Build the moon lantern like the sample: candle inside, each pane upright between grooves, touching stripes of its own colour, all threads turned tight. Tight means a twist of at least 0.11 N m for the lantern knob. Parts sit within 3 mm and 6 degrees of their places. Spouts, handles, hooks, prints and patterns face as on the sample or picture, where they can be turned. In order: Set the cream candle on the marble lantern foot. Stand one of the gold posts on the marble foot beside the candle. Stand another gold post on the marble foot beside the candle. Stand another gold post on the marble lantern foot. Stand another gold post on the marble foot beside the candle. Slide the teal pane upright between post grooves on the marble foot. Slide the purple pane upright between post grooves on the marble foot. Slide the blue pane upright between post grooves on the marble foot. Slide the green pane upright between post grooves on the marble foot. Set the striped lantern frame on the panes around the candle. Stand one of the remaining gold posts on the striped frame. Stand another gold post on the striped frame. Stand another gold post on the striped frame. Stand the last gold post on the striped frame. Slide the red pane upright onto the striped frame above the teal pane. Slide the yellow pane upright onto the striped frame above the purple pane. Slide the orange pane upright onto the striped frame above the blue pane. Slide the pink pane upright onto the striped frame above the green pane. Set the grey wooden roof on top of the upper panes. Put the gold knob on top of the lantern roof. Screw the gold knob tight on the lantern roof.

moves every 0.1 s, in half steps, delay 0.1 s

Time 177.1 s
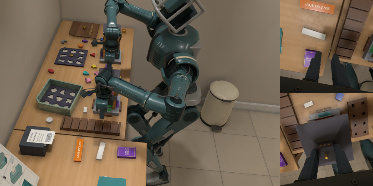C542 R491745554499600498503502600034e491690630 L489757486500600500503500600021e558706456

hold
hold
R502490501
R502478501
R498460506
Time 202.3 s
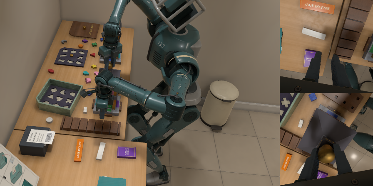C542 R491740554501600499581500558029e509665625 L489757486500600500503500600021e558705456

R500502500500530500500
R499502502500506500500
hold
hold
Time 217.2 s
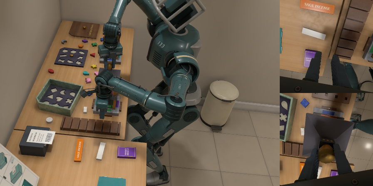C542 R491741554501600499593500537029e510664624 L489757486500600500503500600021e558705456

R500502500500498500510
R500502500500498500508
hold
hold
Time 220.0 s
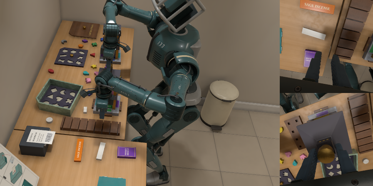C542 R491741554501600499498499400037e489694629 L489757486500600500503500600021e558705456

R500500500500390500500
R500500500500392500500e497512497
R500502500500408500500
R500500500500450500500
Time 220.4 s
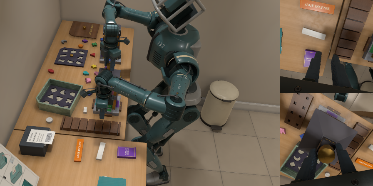C542 R491741554501600500570499428037e488698628 L489758486500600500503500600021e558705456

R500500500500484500500
hold
hold
R500500500500502500463
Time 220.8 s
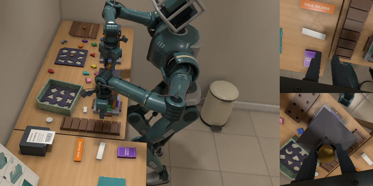C542 R491741554501600500579499439037e488699628 L489757486500600500503500600021e558705456

hold
R500500500500500500500
hold
R500500500500516500500
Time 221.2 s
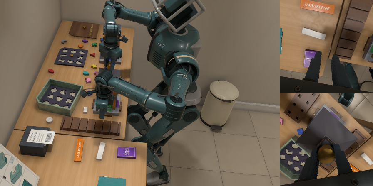C542 R491741554501600500579499439029e488699628 L489757486500600500503500600021e558705456

R500500500500558500500
R500500500500592500500
R500500500500604500500
R500500500500606500500
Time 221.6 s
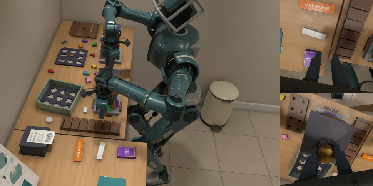C542 R491741554501600499543499410029e488697628 L489758486500600500503500600021e558705456

R500500500500608500500
R500500500500608500500e507476504
R500500500502608501500
R500500500502606501500
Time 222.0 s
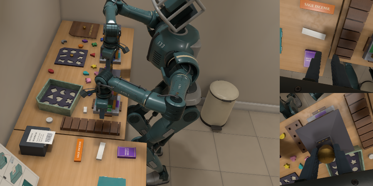C542 R491741554501600499465499406029e489693629 L489757486500600500503500600021e558705456

R500500500500606500500
R500502500500608500500
R500500500501608498500
R500500500503608500500e514472499
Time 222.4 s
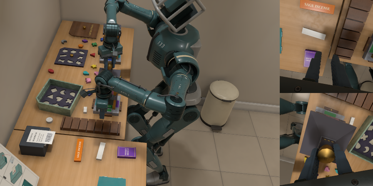C542 R491741554500600499409500459029e491689630 L489757486500600500503500600021e558705456

R500502500503608500500
R500502500500608500500
R500502500500606500500
R500502500501606498500
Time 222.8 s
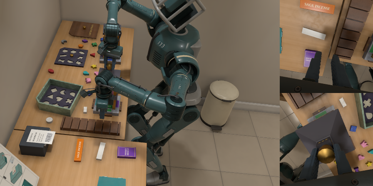C542 R491741554500600499407501537029e494683630 L489757486500600500503500600021e558705456

R500502500501608498500
R500502500501608498500e521468494
R500502500501608498500
R500502500501596498500
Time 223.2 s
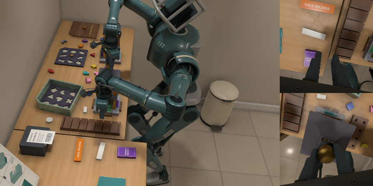C542 R491741554500600499461501592029e497677629 L489757486500600500503500600021e558705456

R500502500500568500500
R499502502500544500500
R499502502501534498500
R498502499501532498500
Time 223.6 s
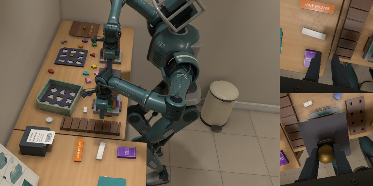C542 R491741554501600499507501600029e500673628 L489758486500600500503500600021e558705456

R500502500500532500500
R500502500500532500500
R499502502501532498500
R500502500501530498500
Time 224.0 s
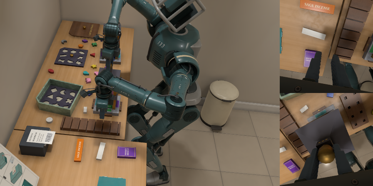C542 R491741554501600499531501595029e502671627 L489757486500600500503500600021e558705456

R500502500500522500500
R500500500500492500500
hold
hold
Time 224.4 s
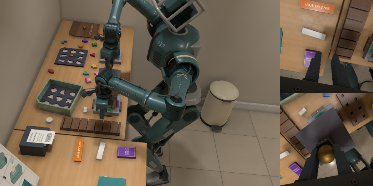C542 R491741554501600500536500593029e503671627 L489758486500600500503500600021e558705456

hold
hold
R500500500500498500521
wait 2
R500500500498500499500
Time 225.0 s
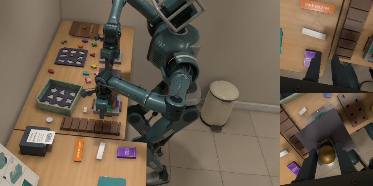C542 R491741554500600500535500594040e503671627 L489757486500600500503500600021e558705456

hold
hold
R500496500
R500484500
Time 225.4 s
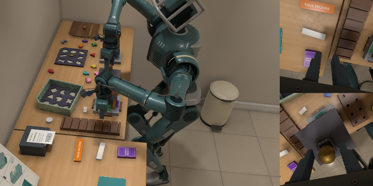C542 R491741554501600499535500594050e502671627 L489757486500600500503500600021e558705456

R499466502
R501448508
R500446524
R503462552
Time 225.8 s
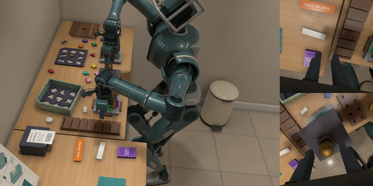C542 R491734554501600499535501594050e504669629 L489758486500600500503500600021e558705456

R503482582
R504498603
R502504615
R502506618
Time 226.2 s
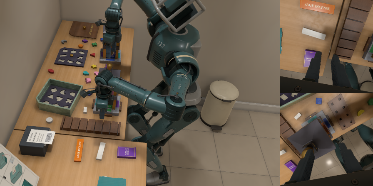C542 R492729570501600499535501594050e505666645 L489758486500600500503500600021e558705456

R505506617e524504610
R505506617
R505504617
R503506616
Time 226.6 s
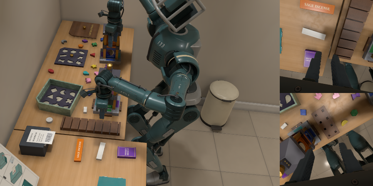C542 R492730596501600499535501594050e509667669 L489757486500600500503500600021e558705456

R503508608
R501510585
R501516557
R501526527
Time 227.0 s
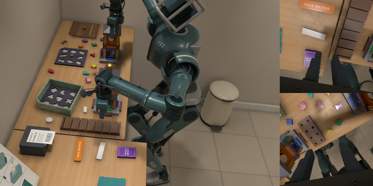C542 R493732618501600499535501594050e517675690 L489757487500600500503500600021e558705456

R499526507502500501500e502504504
R499516502
hold
hold
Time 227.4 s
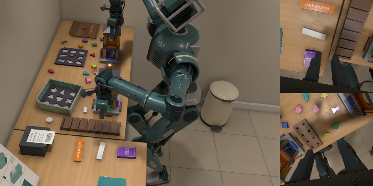C542 R493736621500600499535501594050e518677693 L489758486500600500503500600021e558705456

hold
hold
hold
hold
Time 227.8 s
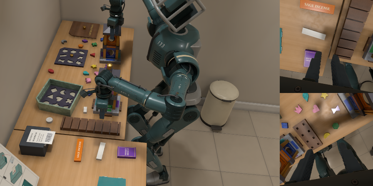C542 R493736622500600499535500594050e518677693 L489757486500600500503500600021e558705456

hold
hold
hold
hold
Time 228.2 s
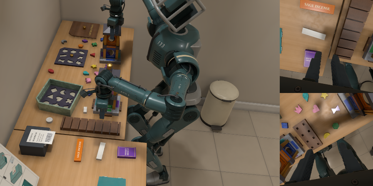C542 R493736621500600499535500594050e518677693 L489757486500600500503500600021e558705456

done
